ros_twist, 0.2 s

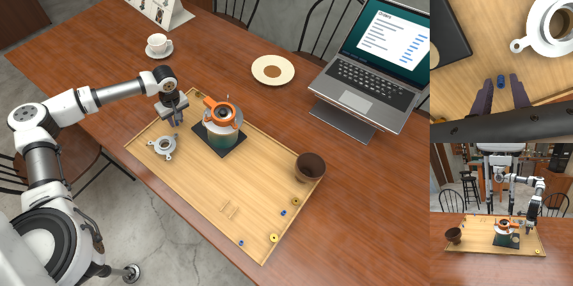R 705 228 765, 0 0 -100, -97 25 0, 29. Base. Camera 385 -250 1537, 38 34 -86, 64 -77 -2

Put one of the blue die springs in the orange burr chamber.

twist: {linear: {x: 0.001, y: 0.000, z: -0.002}, angular: {x: 0.00, y: 0.00, z: 0.00}}
gripper: {position: 0.000}
cmd_vel: {linear: {x: 0.000, y: 0.000}, angular: {z: 0.00}}
